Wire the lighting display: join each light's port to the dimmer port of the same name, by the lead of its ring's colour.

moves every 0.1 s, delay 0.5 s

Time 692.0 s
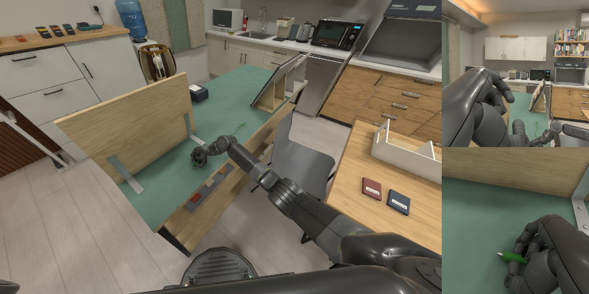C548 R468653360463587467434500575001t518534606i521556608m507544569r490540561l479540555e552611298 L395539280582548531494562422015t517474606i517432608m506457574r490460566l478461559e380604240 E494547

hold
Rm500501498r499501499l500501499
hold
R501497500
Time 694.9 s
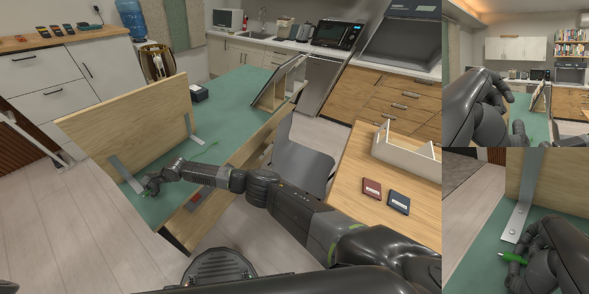C548 R422652322468587462424500565002t517534607i519556608m507546562r490544555l478543550e531601302 L395539280582548531494562422015t517474606i517432608m506457574r490460566l478461559e380604240 E494547

Rt500497500i499503499m500500501r500500501
Rt500491501i499511499m500499505r500499502l500500503
Rt500492500m500498507r500499505l500498503
Rt500496500i499507500m500499506r500497507l501498504
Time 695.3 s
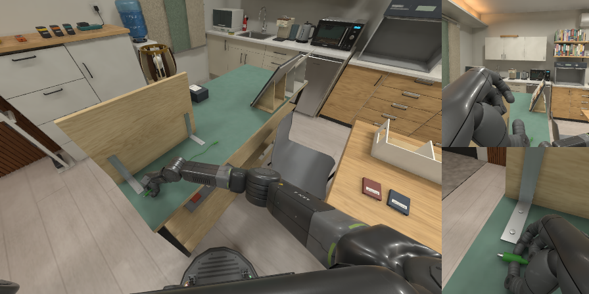C548 R422652322468587462424500565004t517533607i518558609m507546562r490544555l478543550e531600303 L395539280582548531494562422015t517474606i517432608m506457574r490460566l478461559e380604240 E494547

Rm500500506r500499504l501497506
Rm500500505l501499504
Rm500499505r500500502l500500503e499495503
R499491502501501501500l500500502
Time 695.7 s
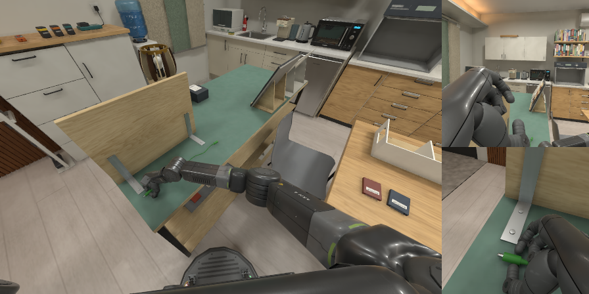C548 R422652322468587462424500565015t517525607i517566608m507545566r490543557l478542552e531600303 L395539280582548531494562422015t517474606i517432608m506457574r490460566l478461559e380604240 E494547

R495481505501502502500
R496466507501504504500r500500502 L506503505499499501500
R501454507501505505500r500500502 L513509513498497501500
R513448504501505506500l501500501 L523517523497494502500
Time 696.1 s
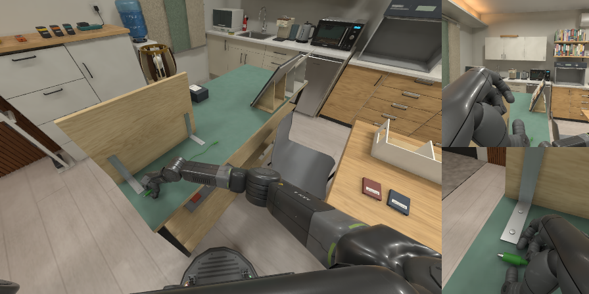C548 R422652322468586462424500565016t517525607i517568608m507544573r490541562l478540557e531600303 L395539280582548531494562422015t517474606i517432608m506457574r490460566l478461559e380604240 E494547

R524446500501505506500 L532522532495492502500
R533449496501506506500r500499501 L537526537494491503500
R536450493502506506500 L538528539494490503500
R537451492502505505500 L537529538494490503500
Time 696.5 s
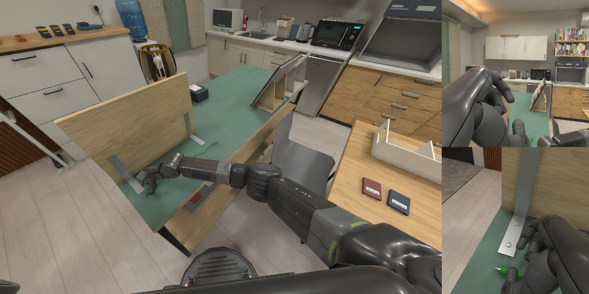C548 R420641324462586465427496568016t517525607i517568608m507543574r490541564l478540559e534597306 L397541282581549532494561421015t517474606i517432608m506457574r490460566l478461559e382605240 E494547

R536451491501505505500 L536529538494490503500
R536451492501505506500 L536529538494490503500e516513501
R537451492502505506500 L537529539494490502500e516512504
R537452492502505505500 L537529539494490502500e514510507
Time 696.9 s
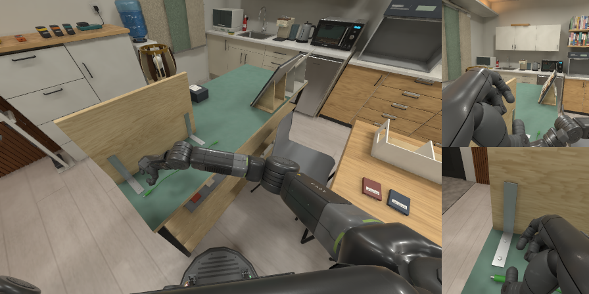C548 R430621324453583470433489574016t517525607i517568608m507543574r490540566l479539560e548595310 L409551296575555537502555416015t517474606i517432608m506457574r490460566l478461559e388612239 E494547

R537451492502505505500 L537529539494490502500e514508510
R536452492502505505500 L536528539494490502500e514507516
R536452492502505505500 L537528539493491502500e518507522
R536452492502505505500 L537529539493491502500
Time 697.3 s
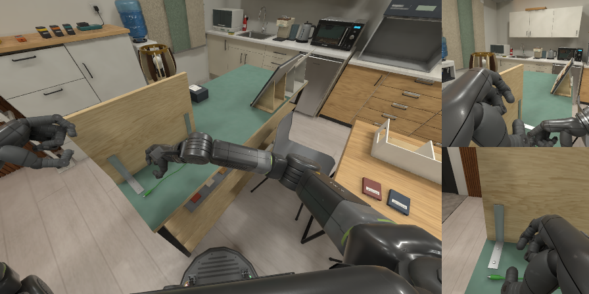C548 R444602321444580476440482578016t517525607i517568608m507543574r490540566l479539560e561594311 L423563311568560541511548413015t517474606i517432608m506457574r490460566l478461559e394617240 E494547

R536451492503504505500 L537529540493490502500
R536451493503504505500e525476503 L537529540493490502500
R537451492503504505500e526474502 L537529540493490502500
R537451492503505505500e525473501 L537530539493491502500
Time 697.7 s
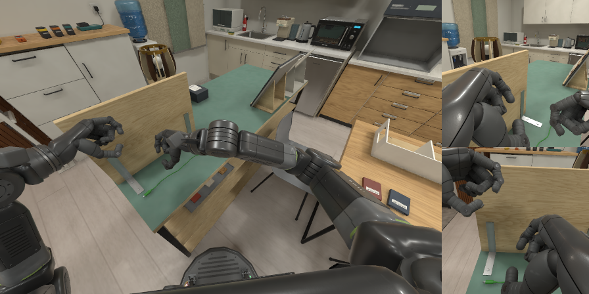C548 R457583318437576483448475581016t517525607i517568608m507543574r490540566l479539560e571589312 L437574327561566544520540411015t517474606i517432608m506457574r490460566l478461559e399620245 E494547

R536452491503505505500e524473499 L537530539493491501500
R537452492503505505500 L537529539493491501500
R539453493503504504500 L537528539493491501500e524494526
R543458496504504504500 L537529539493491501500e508486530
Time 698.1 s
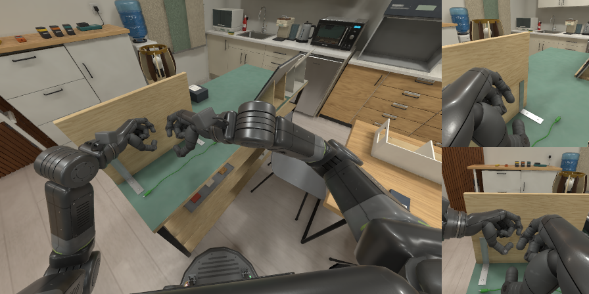C548 R471563315431572490455468583016t517525607i517568608m507543574r490540566l479539560e581580313 L451586342554571544531532410015t517474606i517432608m506457574r490460566l478461559e411623256 E494547

R547465500504504504500 L536530539493491501500e500481533
R552475505504505505500 L535530539493491500500e503478536
R556484509504505505500 L536529539493491500500e507474538
R557494512504504504500 L535529539493491500500e514473537
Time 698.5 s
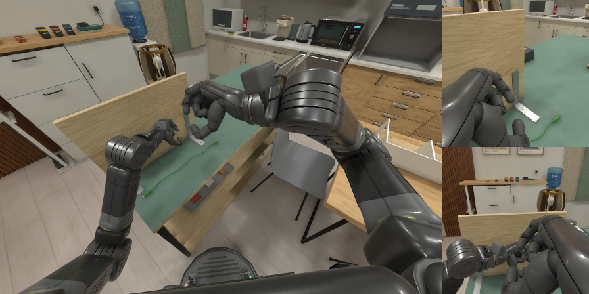C548 R485545313426568498463462585016t517525607i517568608m507543574r490540566l479539560e591570311 L465598357548576543540524412015t517474606i517432608m506457574r490460566l478461559e424624266 E494547

R557500515504504504500 L534529539493491499500e528477532
R554503515504504504500e543513434 L531530537493492499500e539483525
R550504514504504503500e533510438 L529530532494493499500e542485519
R547504514504504503500e518519451 L523534527494493499500e533481519
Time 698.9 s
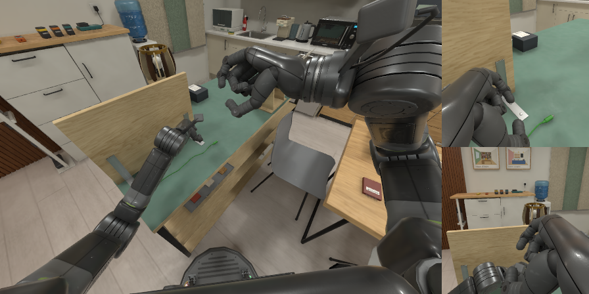C548 R505534315422563507471455585016t517525607i517568608m507543574r490540566l479539560e609567299 L479610372543581541550516415015t517474606i517432608m506457574r490460566l478461559e426616279 E494547

R549504515504504503500e504533465 L511543521494492499500e518480517
R553505517504504503500e492544477 L498548516494492498500e507482514
R556506518504505503500 L491543511494494498500e503486511
R556506518504505503500 L491528507496496499500e502489508
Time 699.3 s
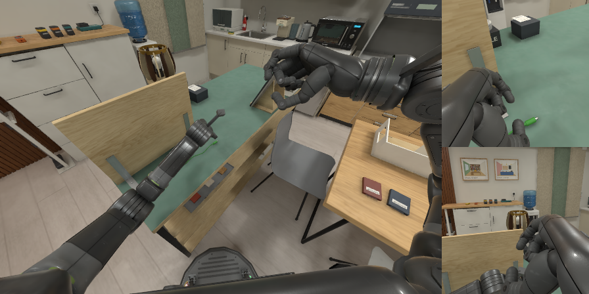C548 R526535321420558514478450584016t517525607i517568608m507543574r490540566l479539560e625572274 L492622387539584538559509420015t517474606i517432608m506457574r490460566l478461559e438608290 E494547

R556506517504504503500 L494514503
R553505515504504503500
R542504511504503502500
R527502507502502501500 L499498499
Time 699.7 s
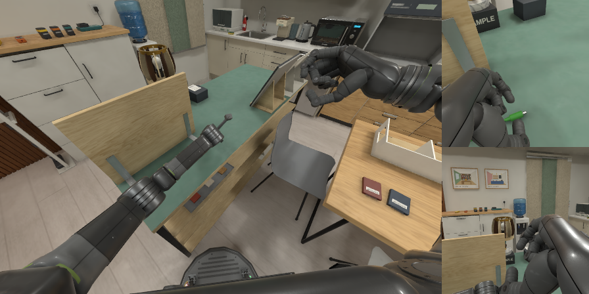C548 R547537328419554522485444581016t517525607i517568608m507543574r490540566l479539560e624587263 L494639394537586534566502425015t517474606i517432608m506457574r490460566l478461559e443601296 E494547

R512500504501501500500
R503499501
hold
hold
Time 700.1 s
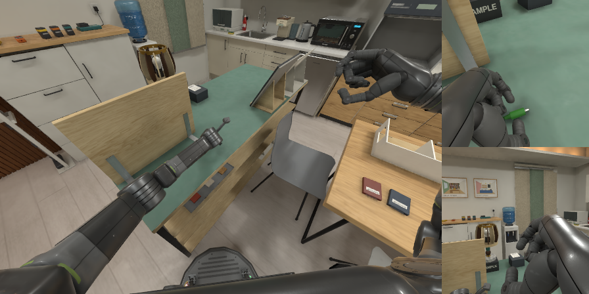C548 R568539334418549529492439579016t517525607i517568608m507543574r490540566l479539560e619597261 L493643395537587534567500426015t517474606i517432608m506457574r490460566l478461559e443600297 E494547

hold
hold
R498499498
R497499498 L499498498
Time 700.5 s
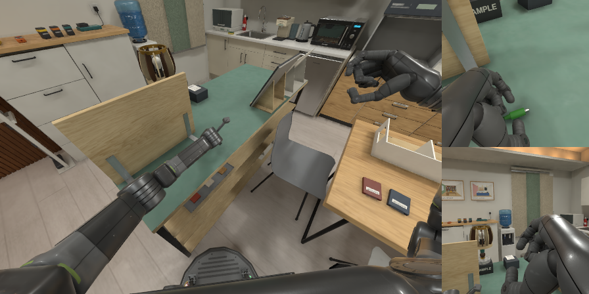C548 R572539336418548531493438578016t517525607i517568608m507543574r490540566l479539560e619597261 L493643395536587534567500426015t517474606i517432608m506457574r490460566l478461559e443600297 E494547

hold
L499498498
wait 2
L497505501500499499500e500497502
L495512503e499494504
L492518504e500493505
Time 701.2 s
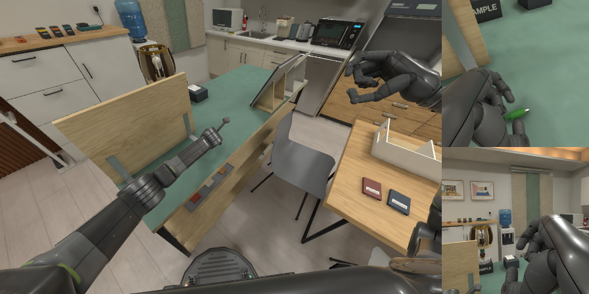C548 R571539336418548531493438578016t517525607i517568608m507543574r490540566l479539560e619597261 L493643395536587534567500426015t517474606i517432608m506457574r490460566l478461559e443600297 E494547

L493520504500499499500e502494504
L495517502e504496503
L498512501e504497502
R499498498 L500505499e503498501
hold
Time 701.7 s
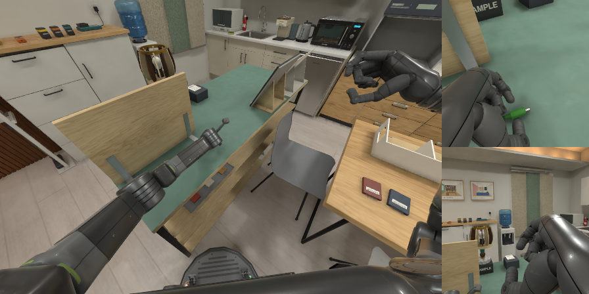C548 R571539336418548531493438578016t517525607i517568608m507543574r490540566l479539560e619597261 L492646396537587534568500427015t517474606i517432608m506457574r490460566l478461559e442598298 E494547

hold
hold
Lt500498500i500503500
Lt501495500i501505500
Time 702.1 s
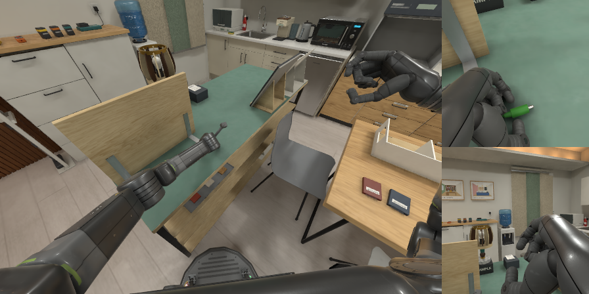C548 R571539336418548531493438578016t517525607i517568608m507543574r490540566l479539560e619597261 L490652397537586534569499427015t517474606i517432608m506457574r490460566l478461559e443597298 E494547

hold
Li500505500
Lt500498500i500504500
Li500504500
Lt499498500i500504500
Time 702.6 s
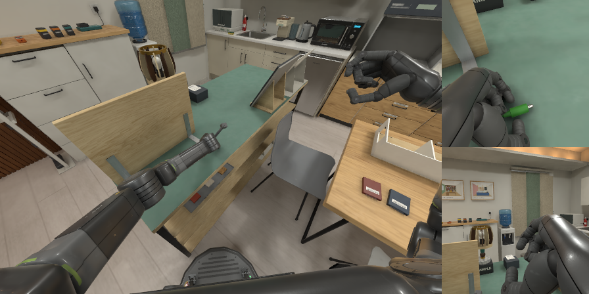C548 R571539336418548531493438578016t517525607i517568608m507543574r490540566l479539560e619597261 L490652397537586534569499427014t517473606i517433607m507457574r490460566l478461559e444597299 E494547

L499500499t499497500i500504500
Lt499496500i500504500
Lt500496500i500502500
Lt501491496i502508496m500500499r500500499l501500499
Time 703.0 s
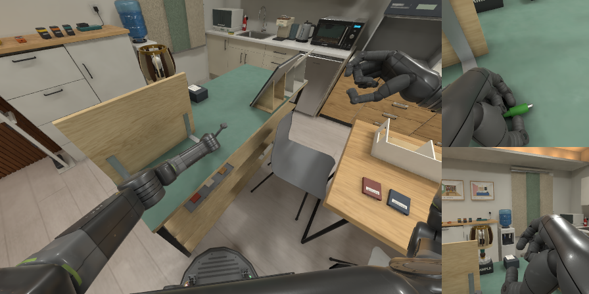C548 R571539336418548531493438578016t517525607i517568608m507543574r490540566l479539560e619597261 L490652397537586534569499427006t518469606i518439607m507457574r490460566l478461559e443597299 E494547

Lt502482489i504517489m500500497r500500497l501500497
Lt503475483i505523483
Lt503478486i505521485m500500497r500500497
Lt503476484i505523483m500500497r500500497l501500498
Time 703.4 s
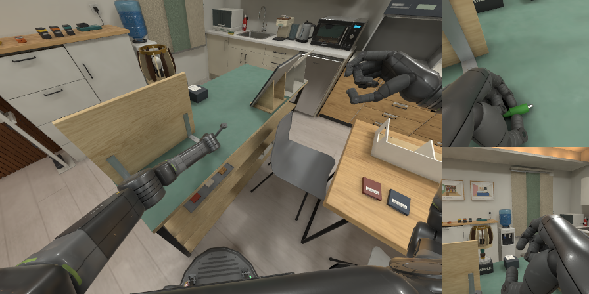C548 R571539336418548531493438578016t517525607i517568608m507543574r490540566l479539560e619597261 L490652397537586534569499427002t518467606i518442608m507457574r490460566l478461559e443597299 E494547

Lt503477484m500500497l501500498
Lm500500497r500500497l500500498
Lm500500497r500500497l500500498
hold
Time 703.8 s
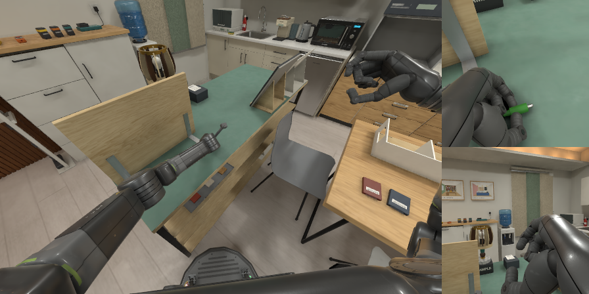C548 R571539336418548531493438578016t517525607i517568608m507543574r490540566l479539560e619597261 L490653397537586534569499427000t518464606i519443607m507457571r490460564l479461557e443597299 E494547

Lm500500497r500499497l500499498
L499498499
L499494498
L499487497500500501500t503479485i505522484m500499498r500499499l500499498
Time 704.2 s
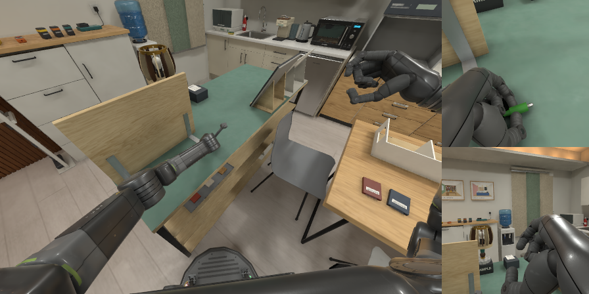C548 R571539336418548531493438578016t517525607i517568608m507543574r490540566l479539560e619597261 L490652397537586534569499427000t518464606i519443608m507457567r490460561l479460555e444597299 E494547

L499480495499500501500t502483488i504519487r500499498
L499474492498500501500t502487492i503515491m500499498l500499498
L498470489497501501500t501490494i502512493m500499498r499499498l500499499
L498464486496501501500m500499499r499498499
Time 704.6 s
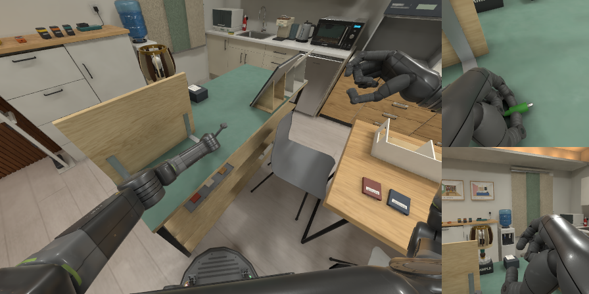C548 R571539336418548531493438578016t517525607i517568608m507543574r490540566l479539560e619597261 L490652396537586534569499427000t518464606i519443608m507457564r490460557l479460552e443597298 E494547

L497460484496502502500t501488493i502512492m500499500e482488506
L496455481495502502500t501485492i502515491e481485507
L494450478495503502500t502483489i501517488m500500501l500500501e480483506
L492446476495505501500t504480487i499518488r500500501e479483505
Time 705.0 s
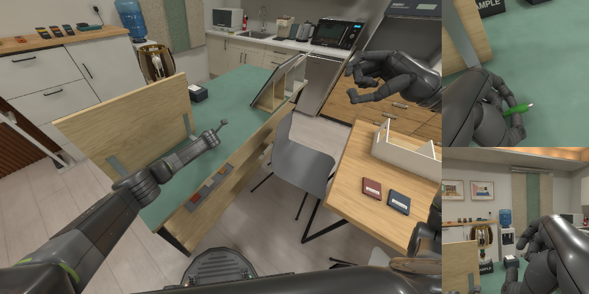C548 R571539335418548531493438578016t517525607i517568608m507543574r490540566l479539560e619597261 L490643394536588532569499427000t518464606i519443608m507455562r490459555l478458550e438596299 E494547

L490445474495507500500t506478485i502520485e477482504
L487447473495509500500t506476484i504522484e474483502
L484448474496510499500e473483500
L481449475498512497500e469484497
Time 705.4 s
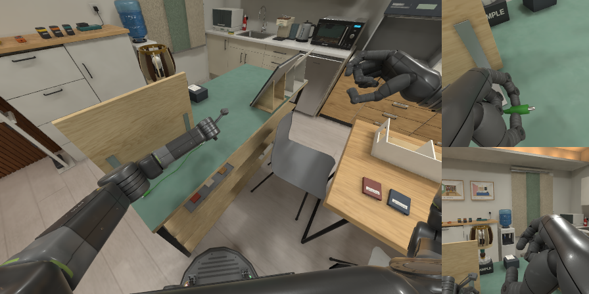C548 R571539336418548531493438578016t517525607i517568608m507543574r490540566l479539560e619597261 L489627387534590526567496426000t515464606i521444607m507455562r490457555l478458550e431591301 E494547

L478451475499513496500
L475451474500515495500
L472453473501516494500
L470455472503516493500
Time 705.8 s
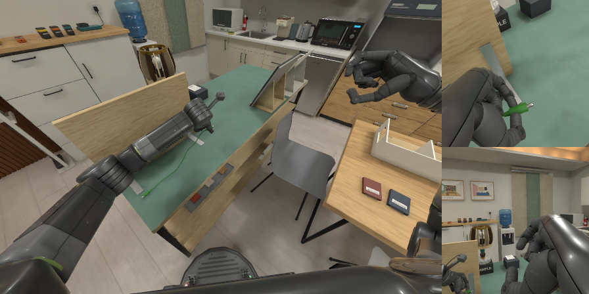C548 R571539336418548531493438578016t517525607i517568608m507543574r490540566l479539560e619597261 L484606376536592517558492419000t517464606i519444607m507455562r490457556l478458551e421585302 E494547

L468457471505516493500
L468460469506516492500
L467464468507516492500
L467467466509515492500
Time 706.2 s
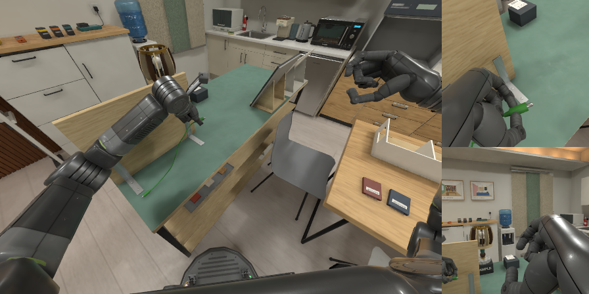C548 R571539336418548531493438578016t517525607i517568608m507543574r490540566l479539560e619597261 L476588366544589509542489410000t517464606i519444607m507455562r490457556l478458551e407580298 E494547

L466469464511513493500e460500460
L466472463513512493500
L466474462514511492500
L465476462515510492500
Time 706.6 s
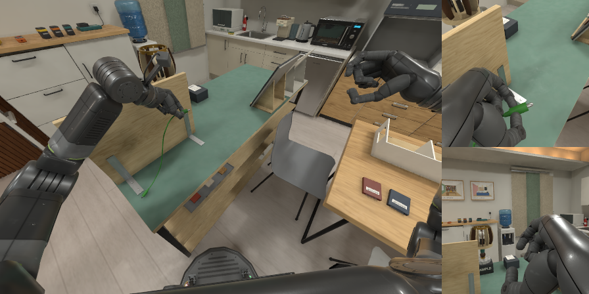C548 R571539336418548531493438578016t517525607i517568608m507543574r490540566l479539560e619597261 L464572355554584506521493402000t517464606i519444607m507455562r490457556l478458551e393578289 E494547

L465477463516508492500
L465477465518507493500
L465478467518507493500e486512442
L466478469518506493500
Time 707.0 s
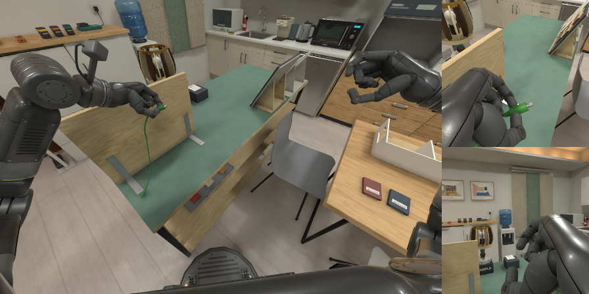C548 R572539336418548531493438578016t517525607i517568608m507543574r490540566l479539560e619597261 L452561341564577510504509401000t517464606i519444607m507455562r490457556l478458551e378579272 E494547

L468480474516505493500
L470481478514505494500
L473484482512504495500
L476486486511503496500
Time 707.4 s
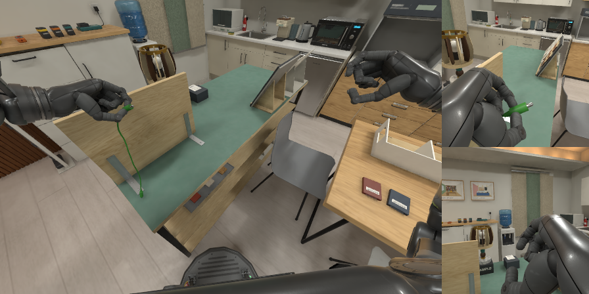C548 R572539336418548531493438578016t517525607i517568608m507543574r490540566l479539560e620597262 L438551327572567520496533406000t518464606i519444607m507455562r490457556l478458551e368581248 E494547

L481489489509502497500
L485490491507502497500t504478485i505520485
L489493493505502498500t504482489i504517489m500500499r500499499l500500499
L493495496503502499500t503486492i503513492m500499498r500499498
